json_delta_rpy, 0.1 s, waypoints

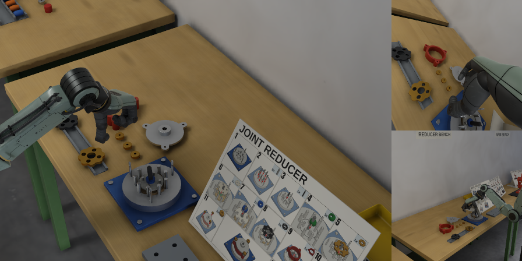R 469 342 951, -1 1 -100, 38 92 0, 34, tips 21 20 134, 21 93 136, 8 52 89, -14 49 80. Base. Camera 845 -795 1975, -11 75 -66, 99 14 0

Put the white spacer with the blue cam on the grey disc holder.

{"arm": {"position": {"x": 52.5, "y": -41.5, "z": -0.1}, "rotation": {"roll": -0.4, "pitch": -0.6, "yaw": -3.5}, "grip": 0.30, "thumb": {"thumb_x": -0.3, "thumb_y": -0.1, "thumb_z": 0.4}, "index": {"index_x": -0.3, "index_y": 0.1, "index_z": -0.2}, "middle": {"middle_x": -0.5, "middle_y": 0.0, "middle_z": 0.2}, "ring": {"ring_x": -0.1, "ring_y": 0.2, "ring_z": -0.3}}, "base": {"forward": -0.2, "left": 0.0, "turn_left": 0.0}}
